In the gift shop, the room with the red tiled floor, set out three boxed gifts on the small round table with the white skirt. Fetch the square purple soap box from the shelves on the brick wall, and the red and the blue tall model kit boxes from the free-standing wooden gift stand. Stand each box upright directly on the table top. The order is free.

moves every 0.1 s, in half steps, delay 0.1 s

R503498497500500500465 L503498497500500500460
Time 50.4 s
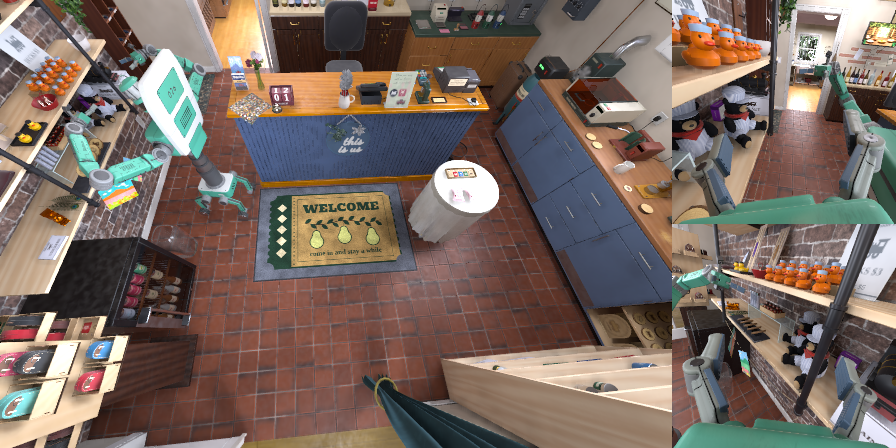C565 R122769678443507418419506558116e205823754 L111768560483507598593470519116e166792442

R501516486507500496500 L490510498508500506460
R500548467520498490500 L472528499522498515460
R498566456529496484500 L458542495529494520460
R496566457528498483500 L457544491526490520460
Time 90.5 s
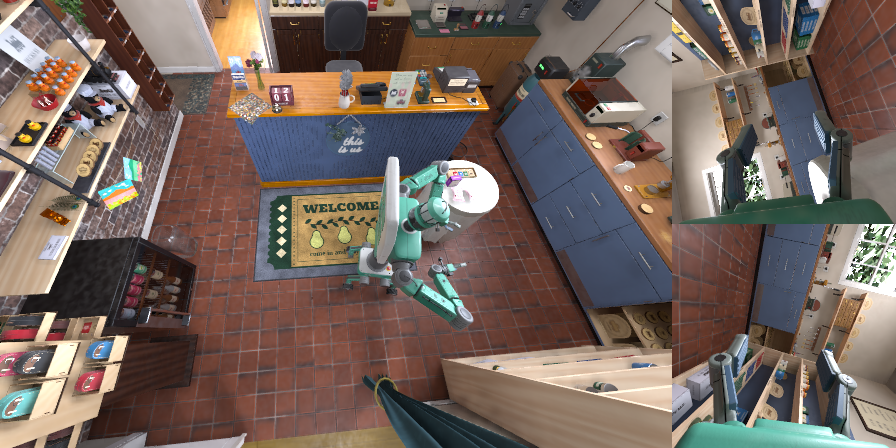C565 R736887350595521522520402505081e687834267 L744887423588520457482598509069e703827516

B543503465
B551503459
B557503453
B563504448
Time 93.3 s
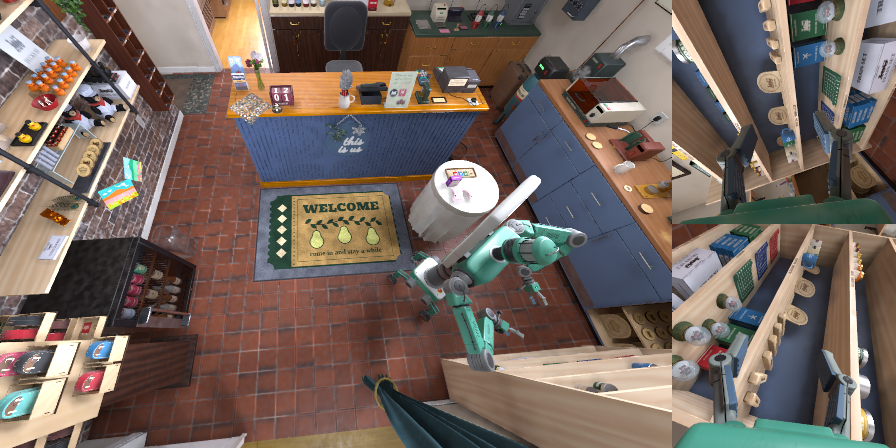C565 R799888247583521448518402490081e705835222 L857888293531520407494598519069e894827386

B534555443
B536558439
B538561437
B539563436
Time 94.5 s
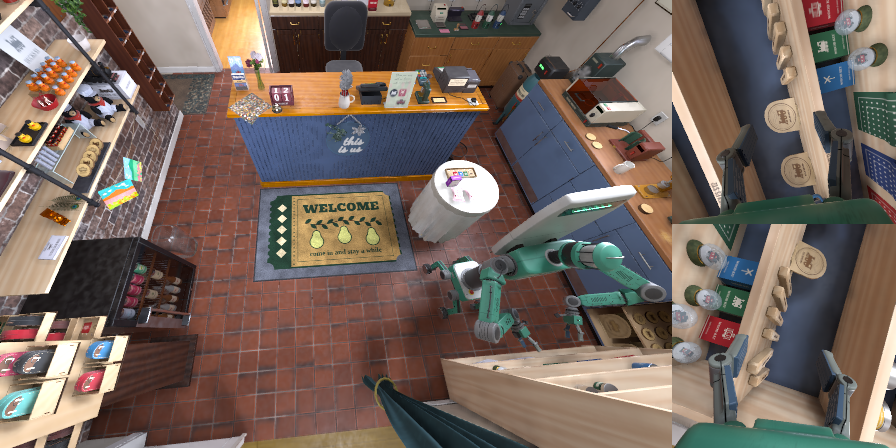C565 R818888227548521415510402482081e722835252 L891888240483521404504598520069e967826303

B518531470
B513523477
B508514486
hold
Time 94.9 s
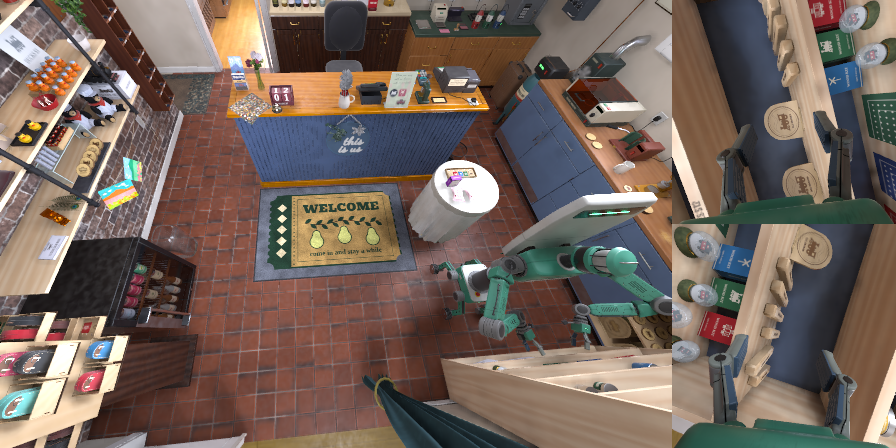C565 R821888224542521412509402481081e726835256 L895888232476520405505598520069e974826289

hold
hold
hold
hold
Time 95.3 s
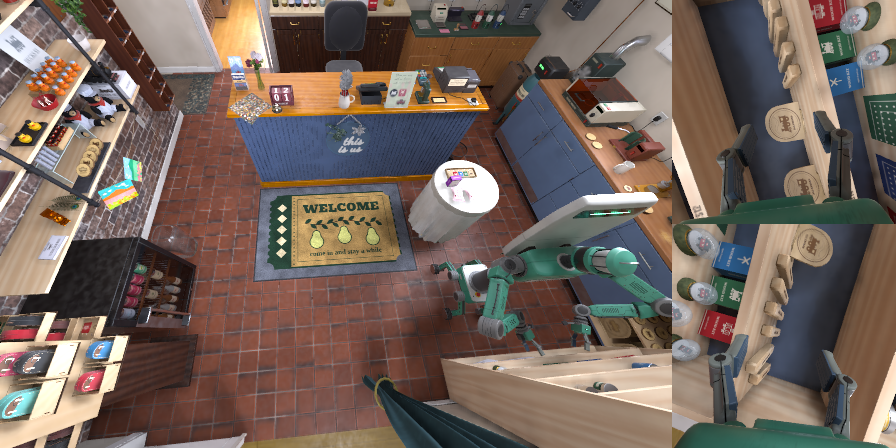C565 R820888224542521412509402481081e726835256 L893888232476520405505598520069e974826289

hold
hold
hold
hold
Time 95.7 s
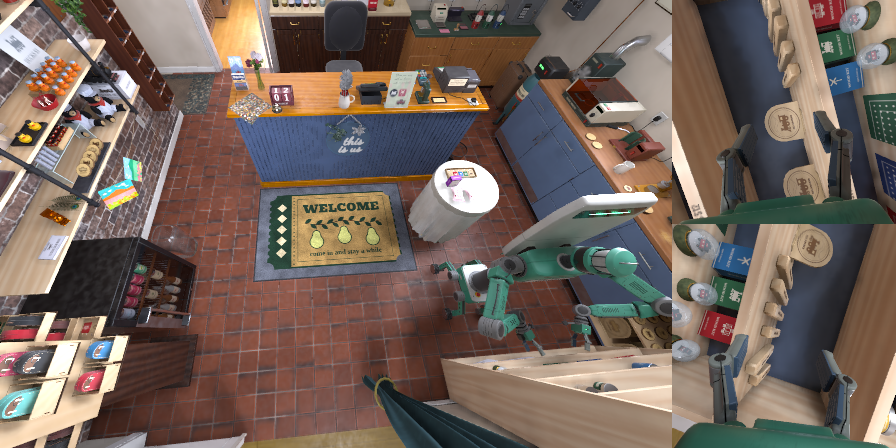C565 R821888224542521412509402481081e727835255 L894888232476520405505598520069e975826290

hold
R499500501 L499500501
R499508501e500510500 L499508501e499510499
R499520501e500522500 L499518501e500522500
R499532501e500536500 L500530503e500534500
R500540503e500544500 L500540503e500542500
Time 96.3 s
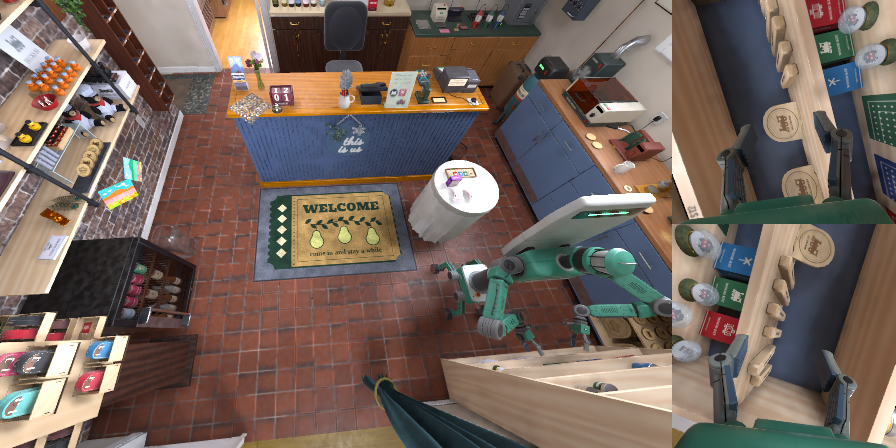C565 R821891224542521412509402481081e727839255 L894891232476520405505598520069e974830290

R500550503e504550499 L499552501e497550497
R499552501e504552499 L499552501e497554497
R499550501e500550500 L499548501e499550499
R499540501e499544501 L499540501e500542500
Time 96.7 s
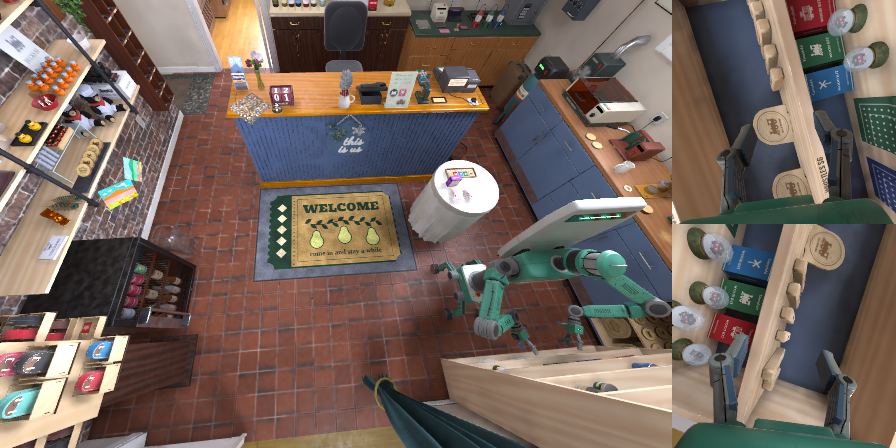C565 R821902224542521412509402481081e727849255 L894902232476521405505598520069e974841289

R499536501e500538500 L499536501e499538499
R499534501e500538500 L499534501e499538499
R500538503e500542500 L499538501e499542499
R500534503e500538500 L499534501e500538500
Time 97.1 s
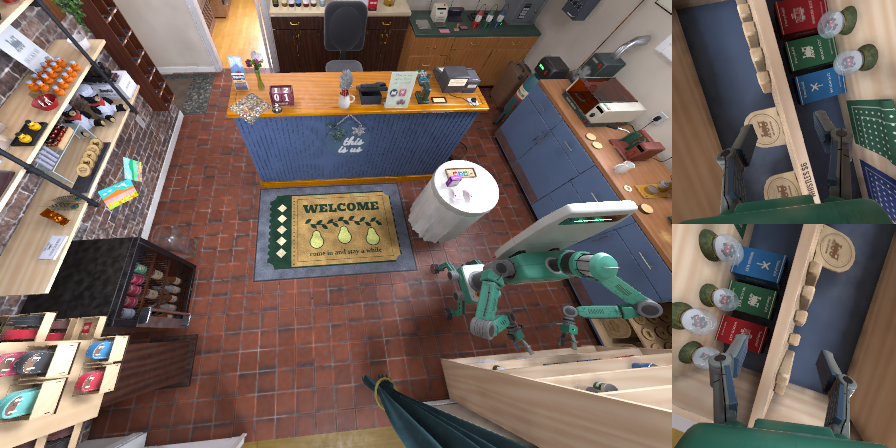C565 R821910224542521412509402481081e727858255 L894911232476520405505598520069e974849289

R499534501e501536499 L500532503e499536499
R499536501e500538500 L500536503e500538500
R499534501e500538500 L499534501e500538500
R499536501e500540500 L499536501e499540499
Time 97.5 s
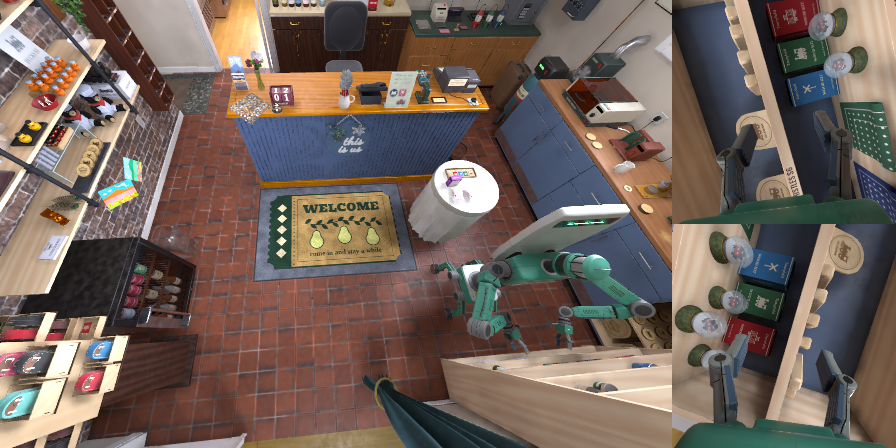C565 R821918224542521412509402481081e727865255 L894919232476520405505598520069e974857289

R500542503e500544500 L499542501e499544501
R499544501e500546500 L499544501e500546500
R500544500e500548500 L500542500e500548500
R499540501e500544500 L500538503e500542500
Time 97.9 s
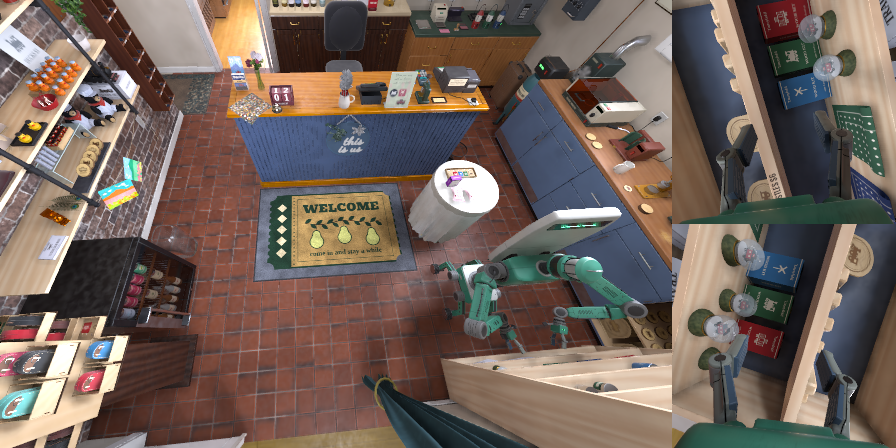C565 R821927224542521412509402481081e727875255 L894928232476520405505598520069e974866289

R499536501e500542500 L499536501e500540500
R500530503e497536500 L499530501e501538501
R499520501e499526501 L499520501e501526501
Re500512500 Le500512500
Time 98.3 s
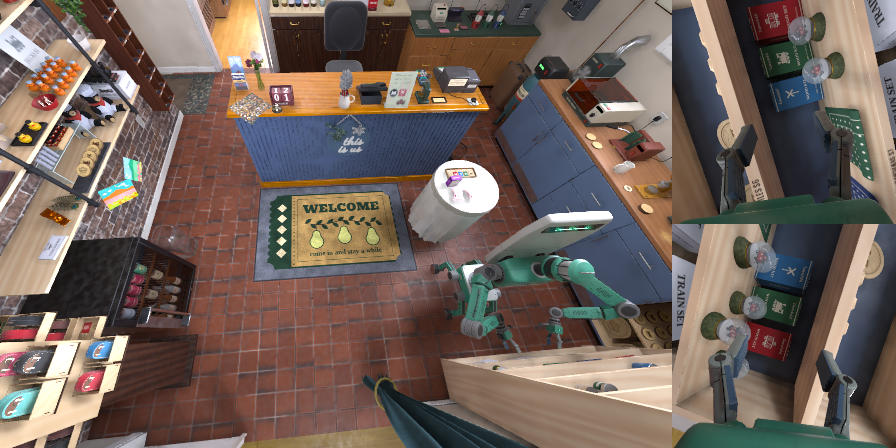C565 R821935224542521412509402481081e727882255 L894935232476520405505598520069e974874290

hold
hold
hold
hold
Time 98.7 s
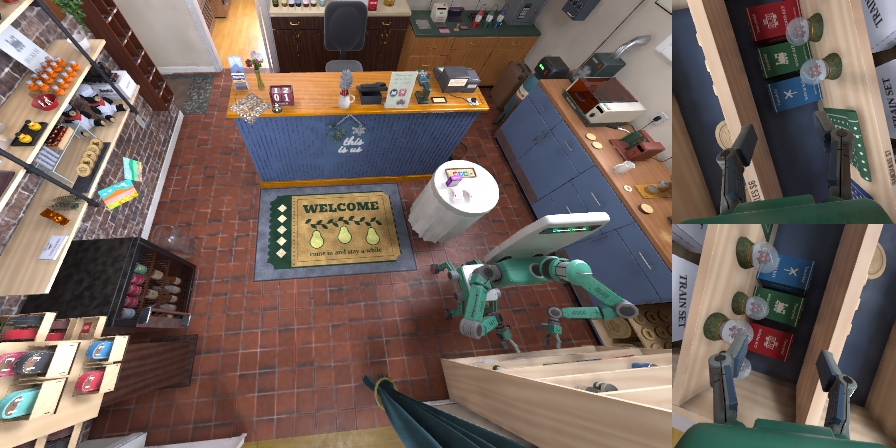C565 R821935224542521412509402481081e727882255 L894936232476520405505598520069e974874290

R498504459501502499503 L494504457500500500515
R496508415 L489510413500500503500
R493510391502504496500 L484512387
R491510392502504496500 L484512390501500504500
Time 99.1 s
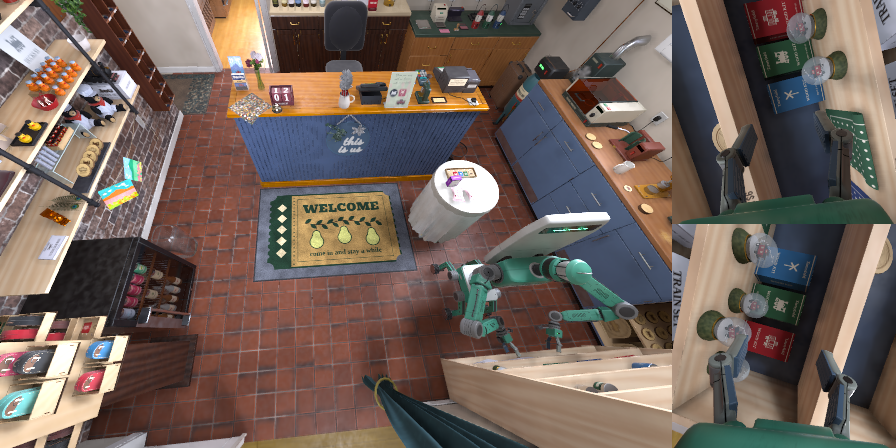C565 R820937213541521411508402481081e727881255 L892937221476520405504598520076e969874285

R493508393502504496500 L484510393
R493508393501504499500 L486512392
R493510393501504499500 L484510390500500503500
R493512393502504496500 L484510390501500504500
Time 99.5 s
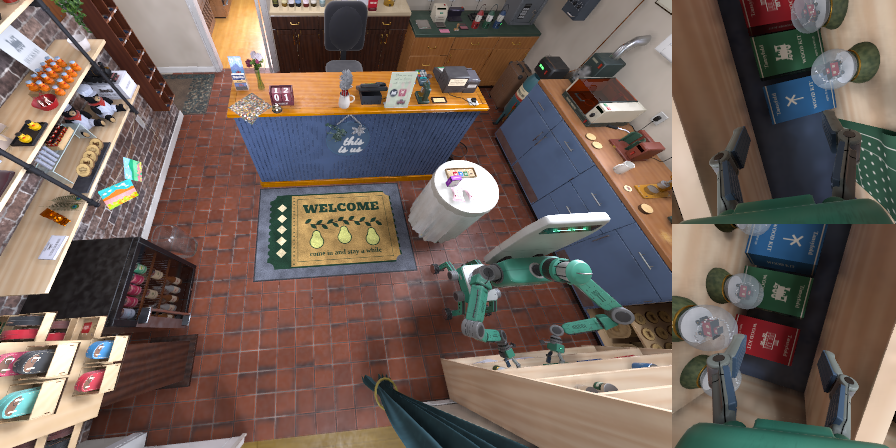C565 R819940191539521410506402480084e730880254 L889940198475520405502598520084e960876277

R494514395502504496500 L484512390
R494514401 L485510397501500501500
R495508437501502499500 L491504436
hold
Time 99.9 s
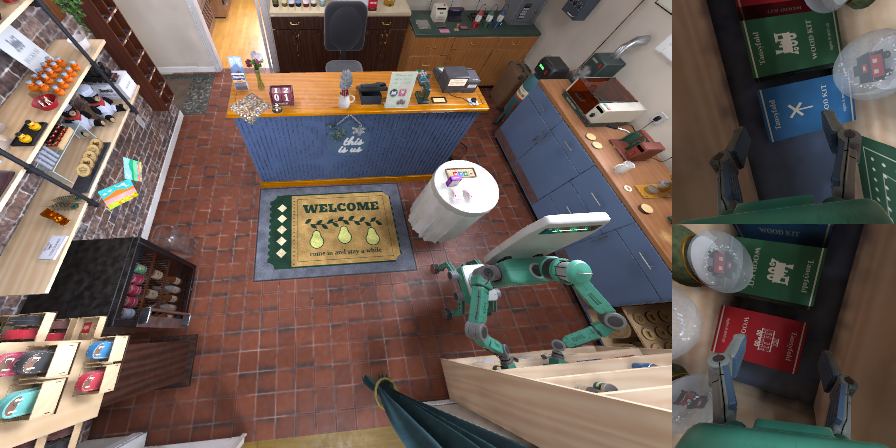C565 R817943170537521410503402479084e736883252 L886943176475520405500598521084e950880271

R501494501
R501496501
L500500500
hold
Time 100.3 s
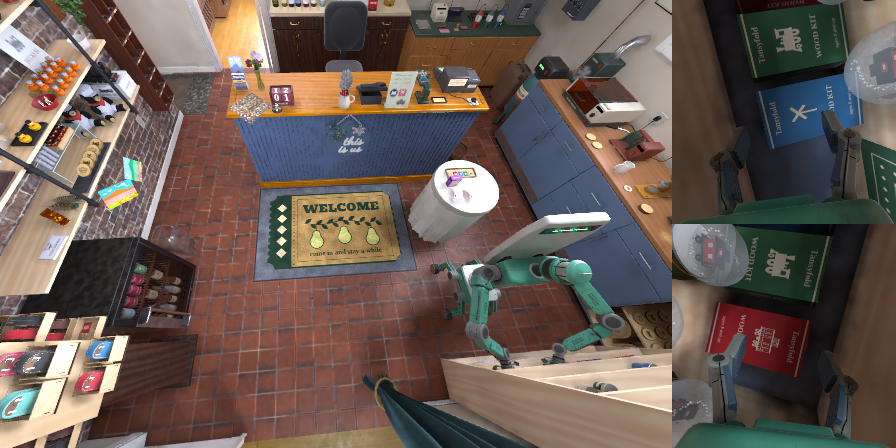C565 R817943169537521409502402478084e736883252 L886943175475520405500598521084e950880271

hold
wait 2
L500494503
R499494501 L499492501
hold
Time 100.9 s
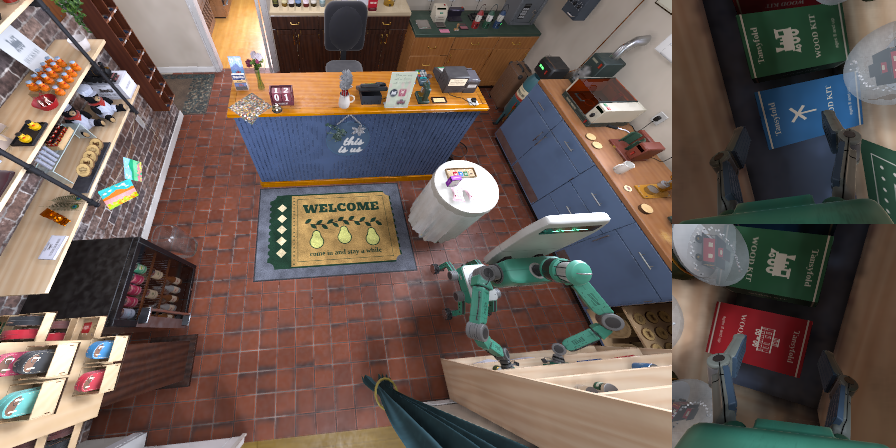C565 R817943169537521409502402478084e736883252 L886943175475520405500598521084e950879271

L499494501
hold
L501496501
R502496496500502500500 L502498490
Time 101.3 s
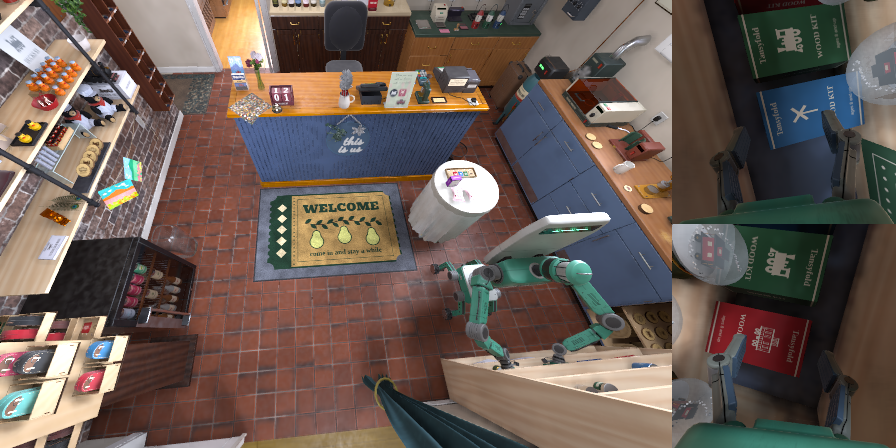C565 R817943169537521409502402478084e736883252 L886943175475520405500598521084e950879271

R506496473500506500500e526510493 L502500452499502501500
R510496451500512500500e542516489 L501502418
R510498440500516500500 L503502411
R509502441500514500500 L502504431
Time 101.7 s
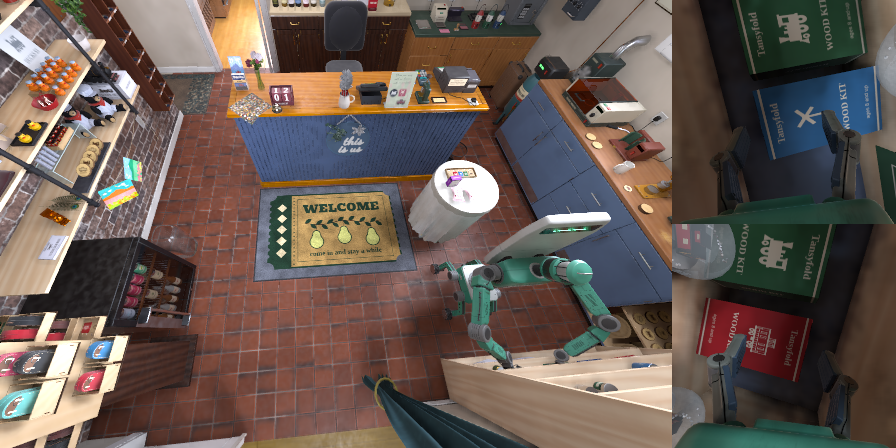C565 R819943160530521407501403478084e743885250 L886944162474520405500598520084e943884268

R506498435 L502502458
R500502438 L501508480
R499504457 L499510493
R500508479 L499510499
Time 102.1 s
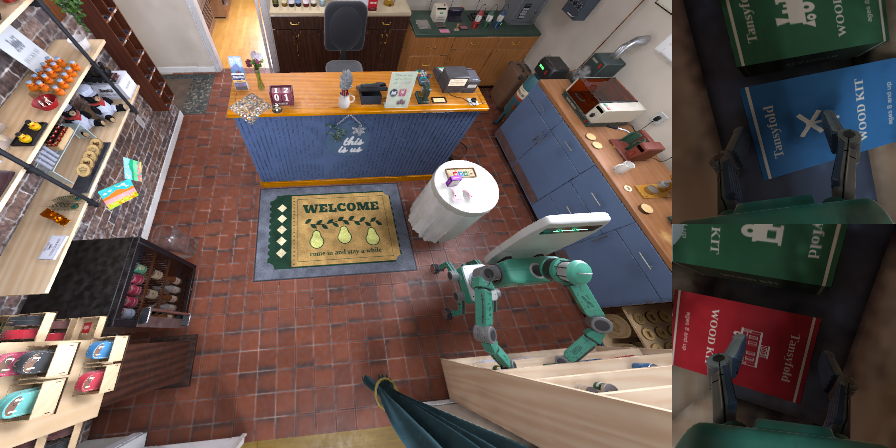C565 R819944148527521406500402478084e751888249 L887946155474520405500598520084e938888267

R500510494 L500504503
R500512500
hold
hold
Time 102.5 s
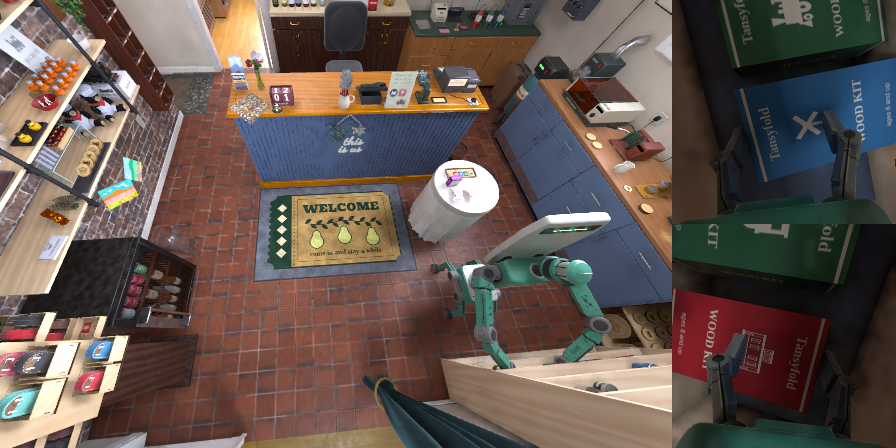C565 R819946147527521406500402479085e752890249 L887946155474519405500598520084e938889267

R499502514500500500493 L499502514500500500493
R500502530497500500487 L500502530499500501487
R498498542496500501500 L501500543497500500500
R498498548496500501481 L500502548497500500483
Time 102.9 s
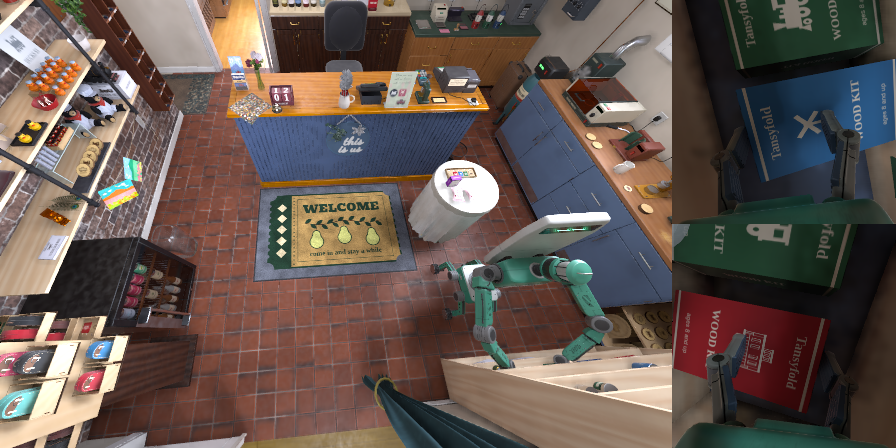C565 R819945152527518405500402482077e750890249 L887945160474516405500599517073e941887268

R497504551497500500500 L499510552497500500500
R499512550497500500500 L499514550
R498510542497500500500 L499510544500502500500
R497504535497500500519 L498504534500502500519
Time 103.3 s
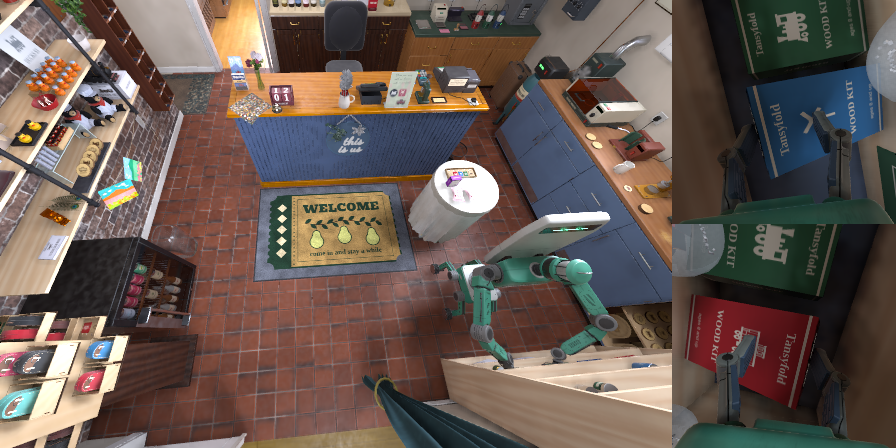C565 R820944161527514405500401486066e745889250 L887945169474513404500599514066e947886270

R498490515501500499500 L496492517
R497478500506500500525 L497480500506500500525
R499476490516500499500 L498476491516500499500
R500486492524500500500 L499484493523500501500
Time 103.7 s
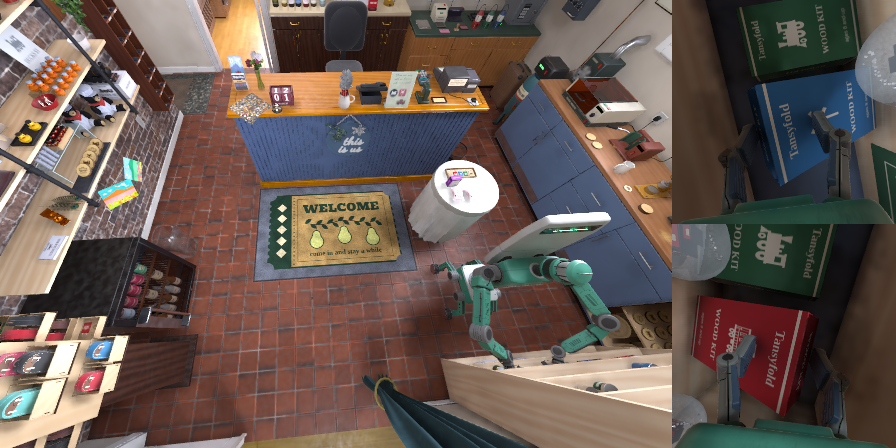C565 R819942162527518405500402481081e744886250 L886943170474518405500598518078e948882270

R502492496518500500500 L497492497517500501500
hold
L499498501501500499500
hold
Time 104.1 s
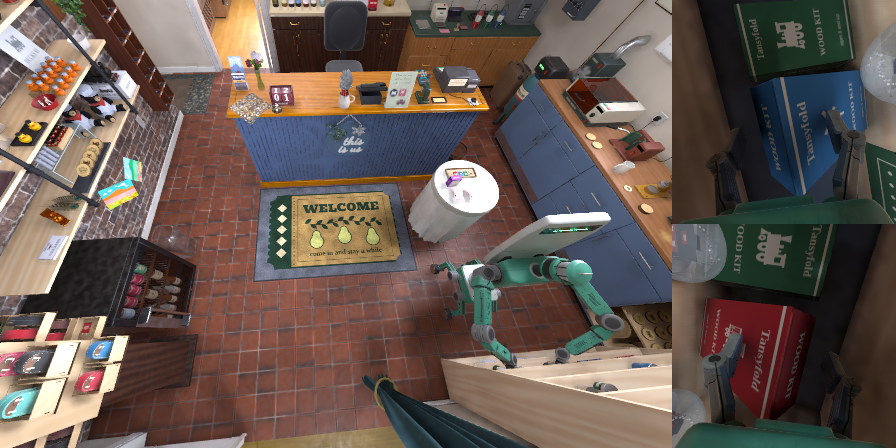C565 R819942162527526407500404473091e744882249 L886943170474525407499597526091e947878270

R499496501
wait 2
R500500508511502501500 L501496504506500500500
R499506517524504500494 L500496508508498500500
R502508523527502500500 L501494510511498501500
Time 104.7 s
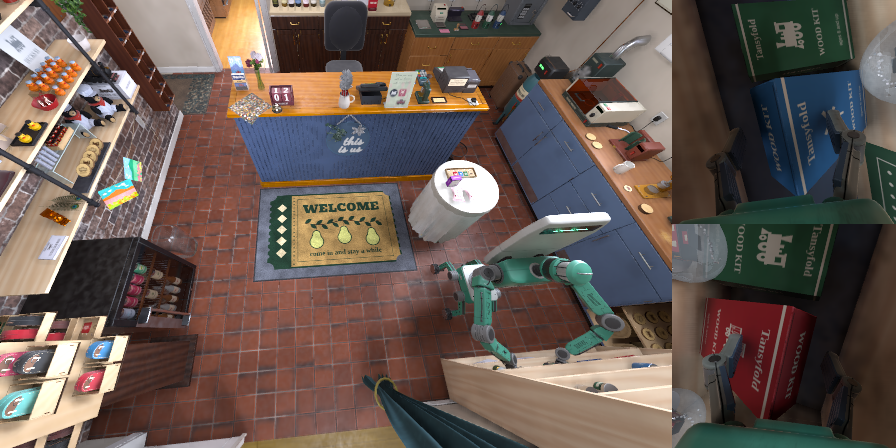C565 R819942162526531408500405468091e744879249 L886943170474527407500596528091e947876270

R502514526527500500488 L499498511513498499495
R500518527524500500500 L501500516514498501500
R499518528524500500472 L499506523516498499481
R498524531528500499500e503484500 L501512528520500501500
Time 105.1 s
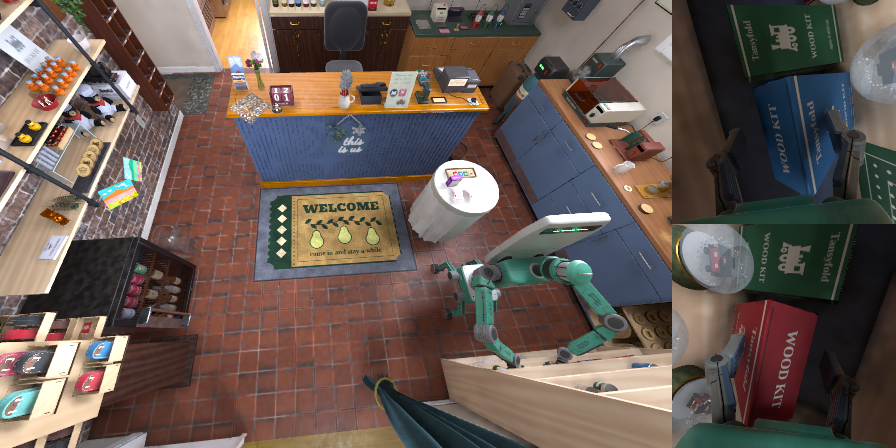C565 R819946167526547415499413451073e744874249 L886943173475536410499593537091e946871270

R500526533531500499492e507482499 L500514530523500501474e494476500
R499520525521500500500 L502512523517500501500e497488500
R498510515 L499508514508500500500
R498502507501500501500
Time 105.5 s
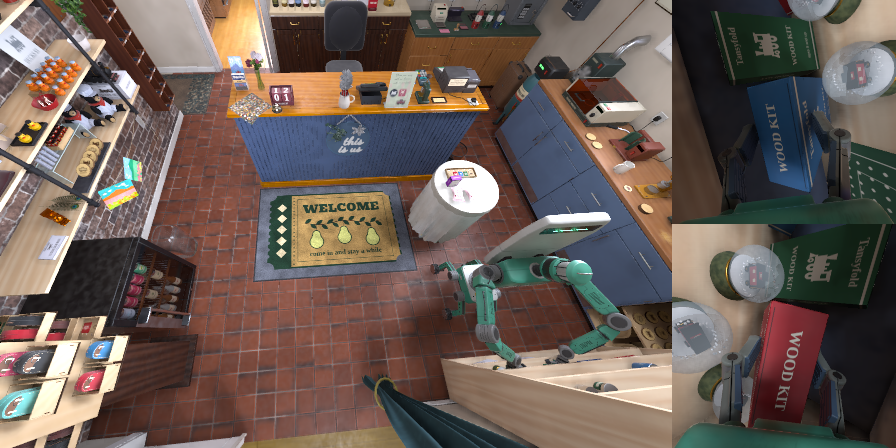C565 R819951173526560425499422437056e744872249 L886947177475547415498588548065e947868270

R498498504
hold
R500496503500500500485 L500496500500500500485
hold
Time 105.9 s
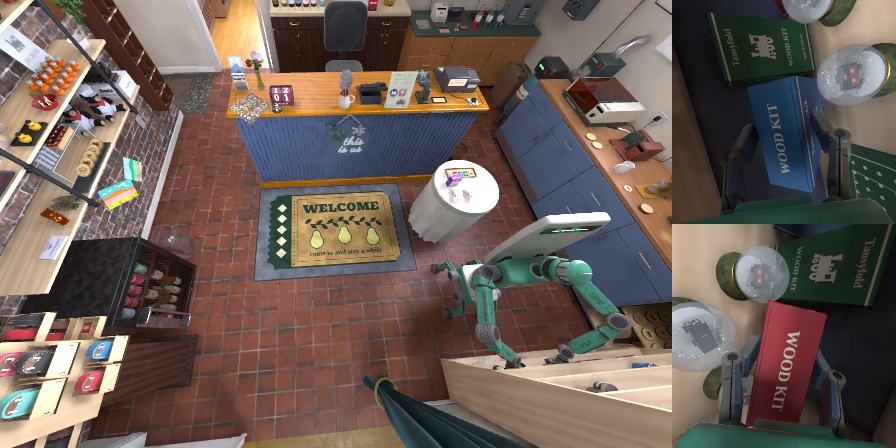C565 R819952173526561425499422437056e744872249 L886947178475547415498587549065e946867270

hold
L500496503
hold
hold
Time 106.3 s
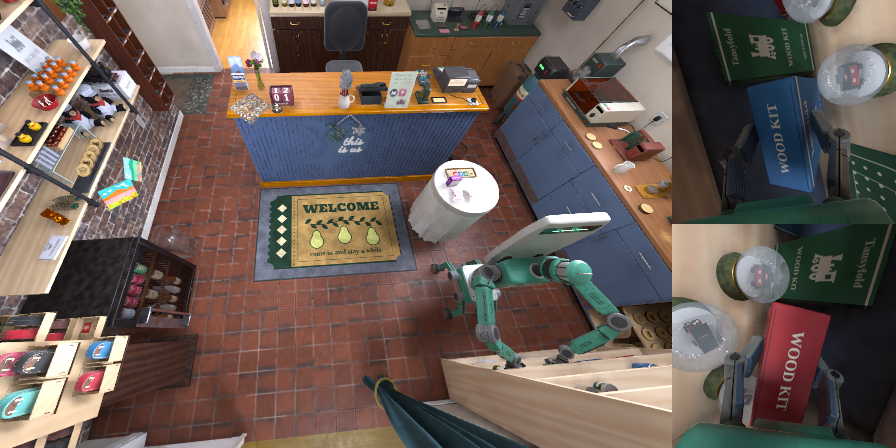C565 R819952173526561425499422437049e744872249 L886947178475547415498587549058e946867270

hold
hold
R499484514494500500500 L499486514493498501490
R497470527487500498500 L497476527484496501500
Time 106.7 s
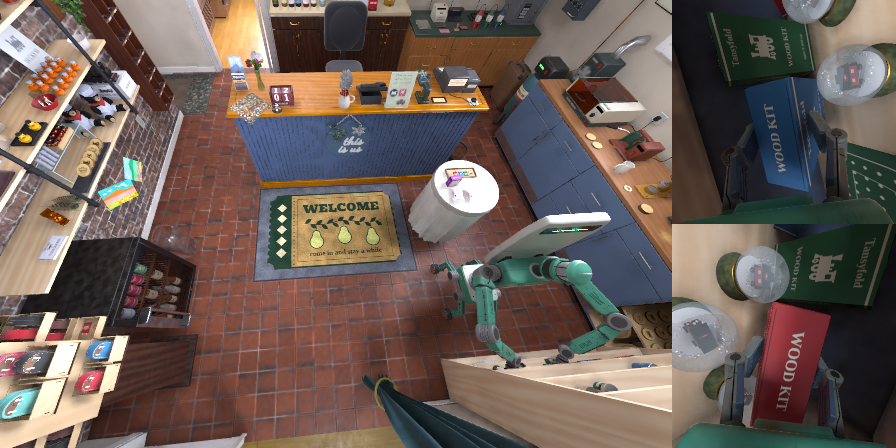C565 R819952174526560424499422438049e743872250 L886947178476546415498588548058e947868271

R498456537480498499500 L494466538480496502500
R498452545479498498500 L492462545477496502500
R497448565479498495500 L494458565473496503500
R496444585481500493500 L493456587469494504500
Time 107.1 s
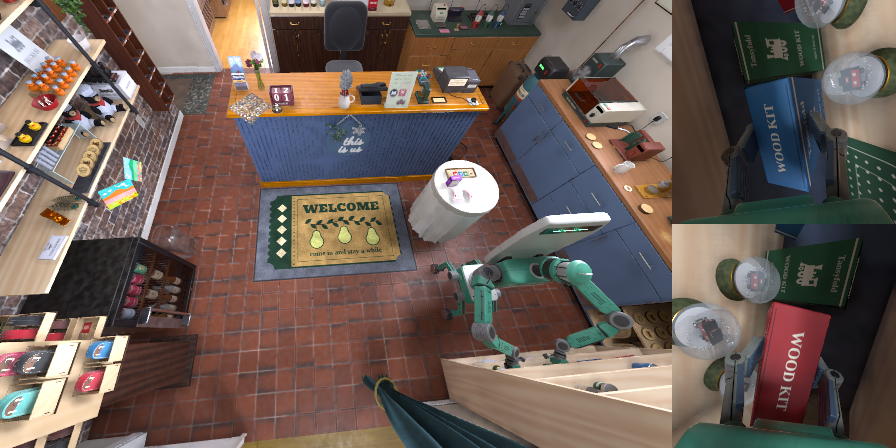C565 R819943183527549417498414449049e736871252 L885940188478532408496594534058e953869273

R496442598488502495500 L492454602471494504500
R495444599494504497500 L492454604477494502500
R492440596503506494500 L492450602487496501500
R488436591513510494500e474466516 L492442599499498501500
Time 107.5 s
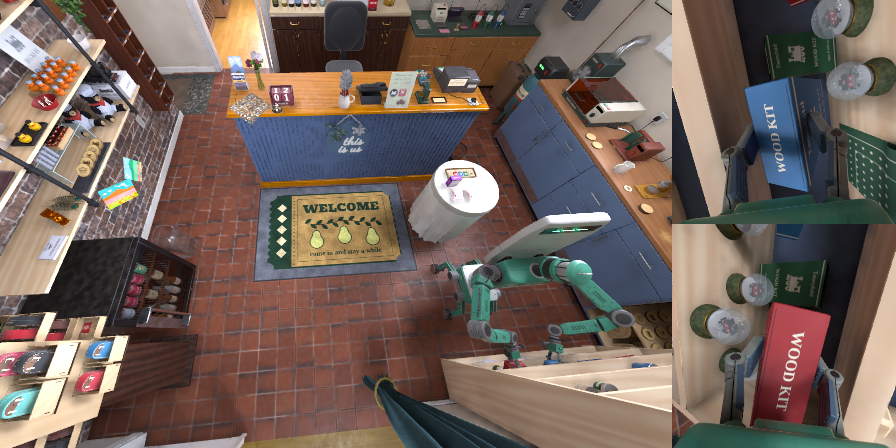C565 R817932203527545415494412452049e729866255 L884931208482518403493598519058e959870277

R484426584520514493500 L496432585514498501500
R481418577524516494500 L498424572527498500500
R481414568526518493500 L500422557534498499500
R483414561529520493500 L502420547535500500500
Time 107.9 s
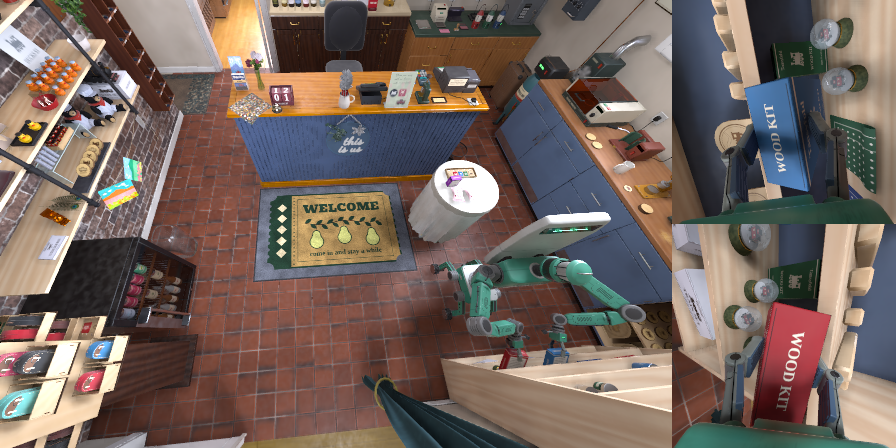C565 R814917219520558421483422439049e724854260 L884917224484534407492593535057e964855284

R486414553530522492500 L505418536537500502500
R486410545529522490500 L506410530538500501500e512400567
R488404535527524489500 L504400526538498501500
R489400526526524490500e493454528 L505392523535498503500
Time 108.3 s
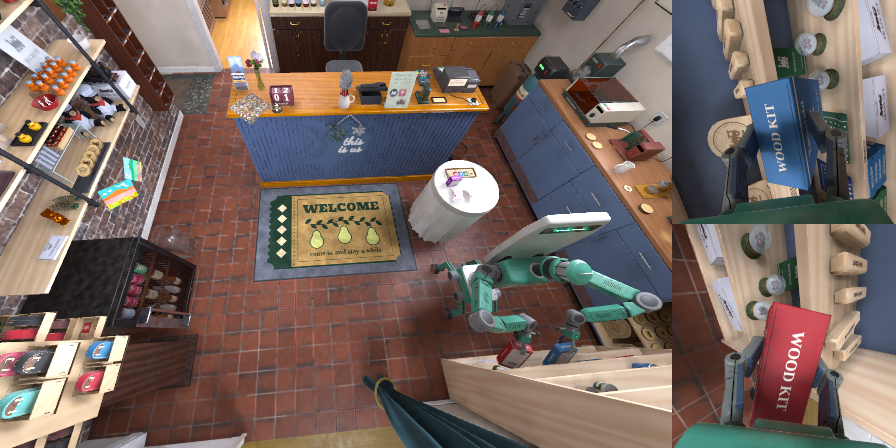C565 R811899229513573432468439428049e721841266 L885900230484558420492580560056e967834298

R492398518526524490500 L506386516532496503500
R494396508527524489500 L505384509530496503500e493438561
R496392496526526487500 L504382502527496503490
R496390487526526487500 L507382499524496505500
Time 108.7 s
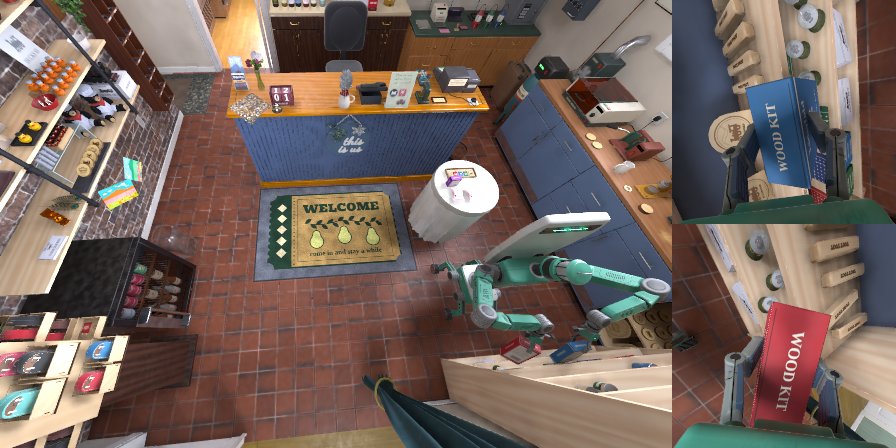C565 R809879230508584446451456424049e721833271 L887878233485574435488564576055e966820311

R497386479525526489500 L509380498522496504500
R495388477523526487500 L509384498522496504500
R496388474522526488500e534474499 L507384496522496504500
R496390474522526488500 L507384496520496504500
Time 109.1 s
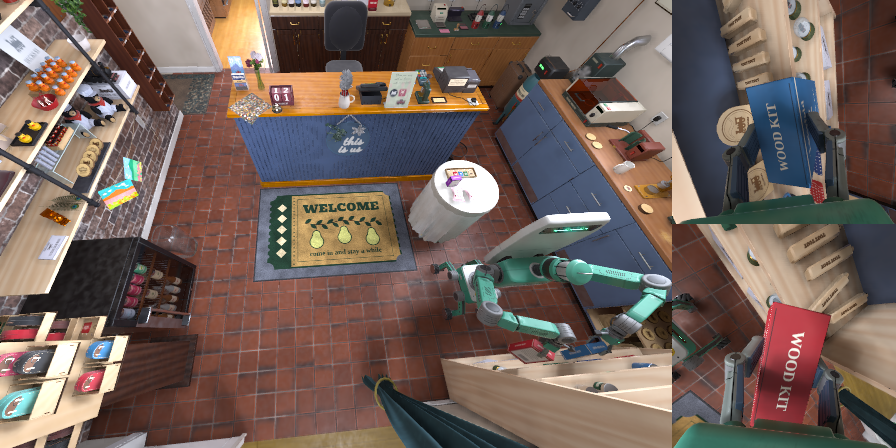C565 R808857225507592462434475429049e726826273 L888855232484584449485549586054e962815313

R497392473523526487500 L507384496520496504500
R498398474522526488500 L509390498518496502500
R498434486512516492500 L504430499513498502500
R499474496503506497500 L501472501
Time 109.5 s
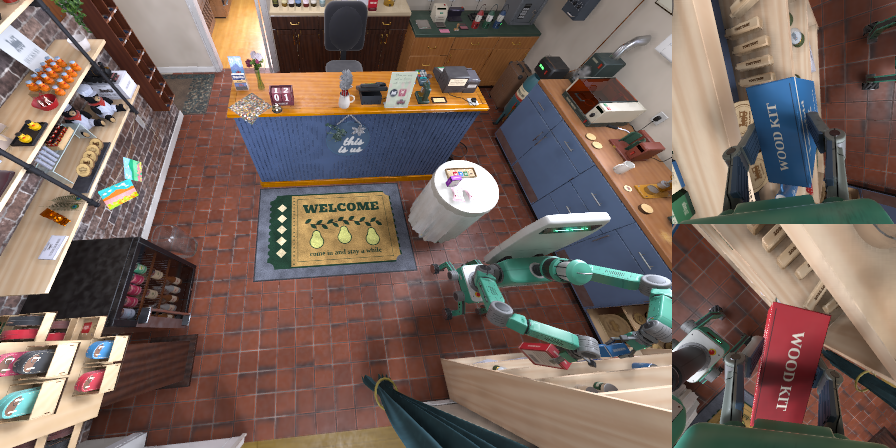C565 R808839220509596475422491438049e736821273 L890835231484590460482537591054e955811311

R499494501
hold
B499501501
B494505511
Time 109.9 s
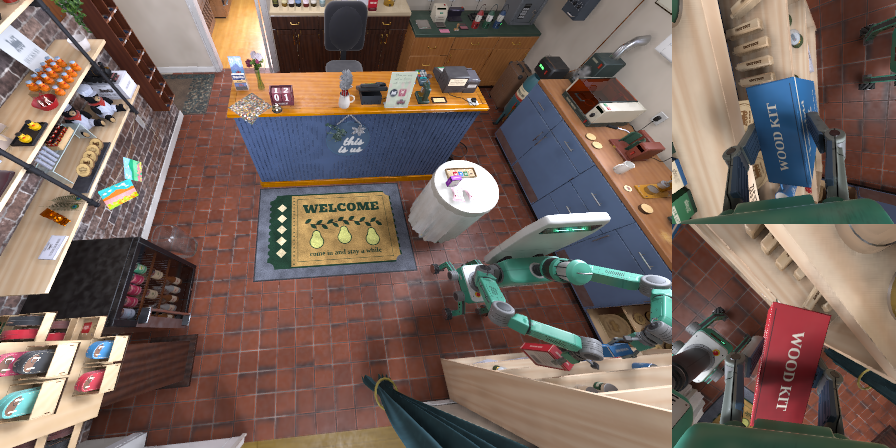C565 R808839220509596475422491438049e736821273 L890835231483590460482537591054e955811312

B484511528
B474518545
B468522556
B467523557
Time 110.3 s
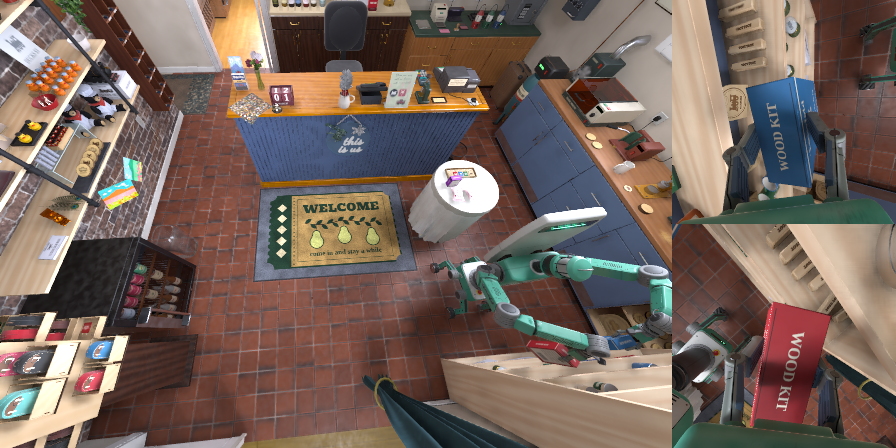C565 R827839227512596476429491430049e751820272 L907835247488590459472537589054e964811335

B472519548
L494496500 B482512531
B493504515
B500500510
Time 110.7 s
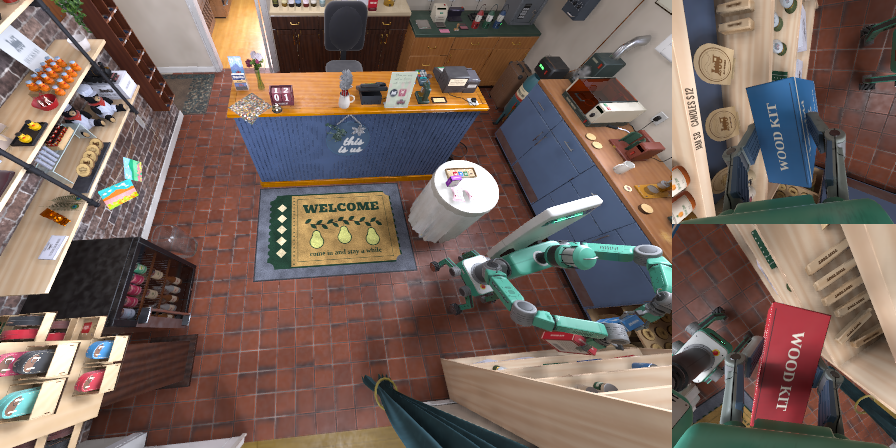C565 R846838237513596476437490423049e763821273 L925835265491590457463537585054e970811356

B503500517
B504503529
B504507540
B504510550
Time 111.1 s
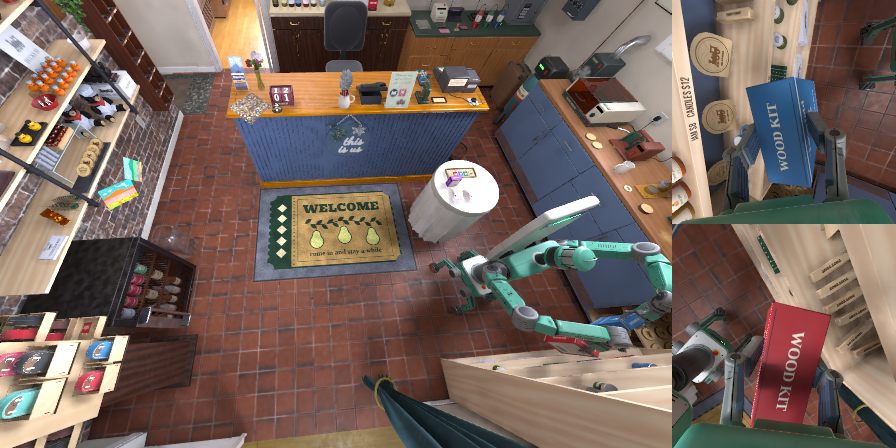C565 R854839235516596478443492419049e772821265 L930835268496590457457537582054e971811364

B505511559
B506510567
B506510574
B506510579
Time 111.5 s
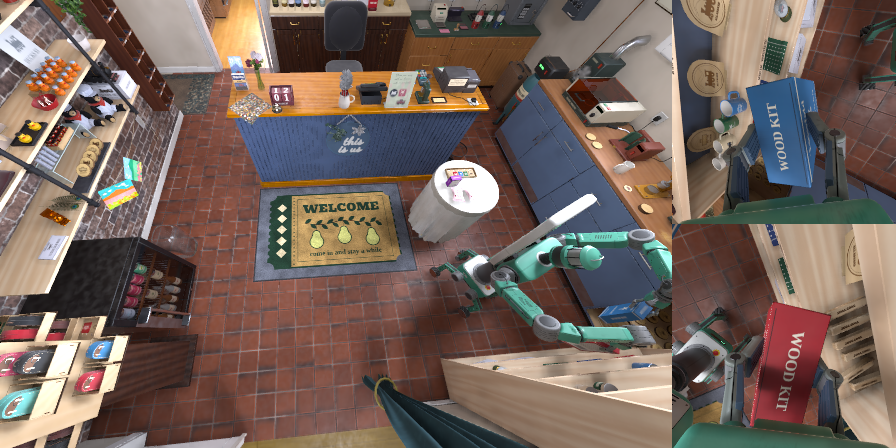C565 R885839239519596481459491409049e797821253 L954835286503590457442537573054e975811388

B507511583
B507512584
B507512584
B507512582
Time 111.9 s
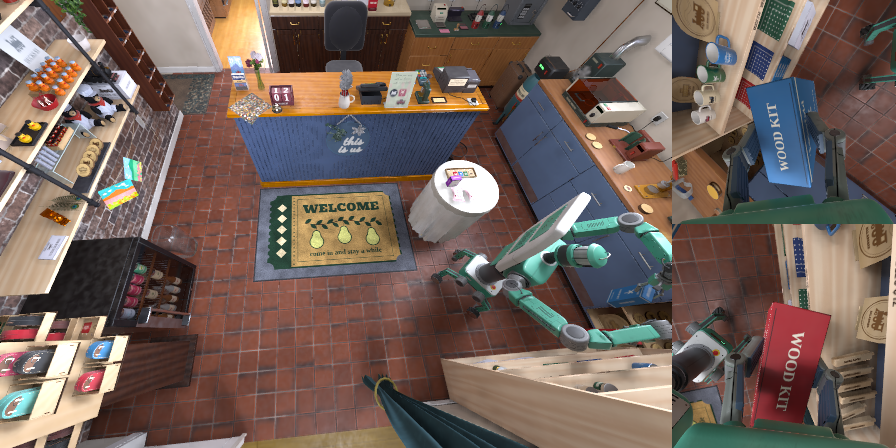C565 R920839251523596487481491402049e831821244 L975835313513590459427537557054e972811417

B507512580
B506511575
B505510569
B505508561
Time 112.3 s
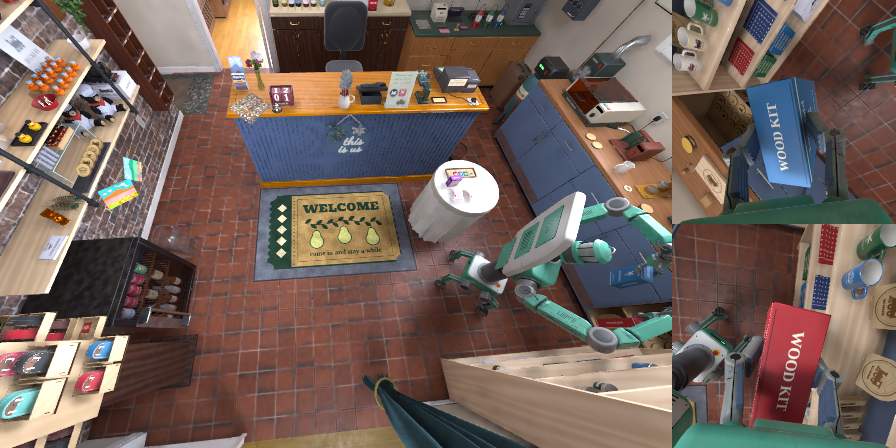C565 R949839270525596492503491400049e864821244 L990835342522590463416537540054e964811442

B505507553
B504506543
B503505533
B502503522
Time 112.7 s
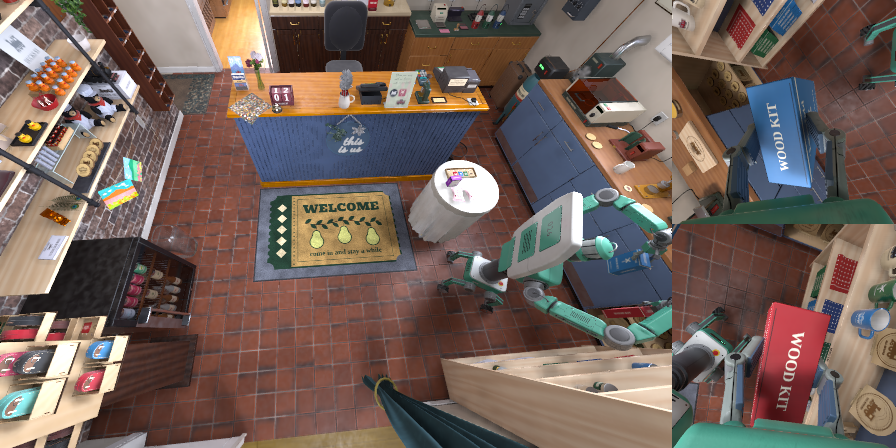C565 R964839283526596495516491402049e883821246 L995835361526590466412537529054e957811456

B501502511
B500501507
B500500512
B501500524
